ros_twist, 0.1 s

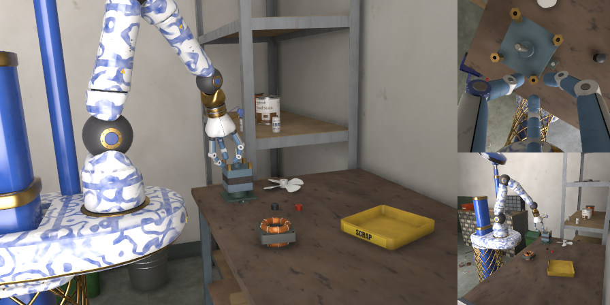R 386 210 138, 21 21 -96, 2 -98 -21, 31, tips 0 -23 147, 21 11 146, -20 12 146. Base. Camera 117 -959 420, 22 95 -21, 97 -24 -5

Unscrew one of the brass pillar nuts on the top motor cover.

twist: {linear: {x: 0.008, y: 0.002, z: -0.034}, angular: {x: 0.00, y: 0.00, z: 0.04}}
gripper: {position: 0.031}
thumb: {thumb_x: 0.000, thumb_y: 0.000, thumb_z: 0.000}
index: {index_x: 0.000, index_y: 0.000, index_z: 0.000}
middle: {middle_x: 0.000, middle_y: 0.000, middle_z: 0.000}
cmd_vel: {linear: {x: 0.000, y: 0.000}, angular: {z: 0.00}}
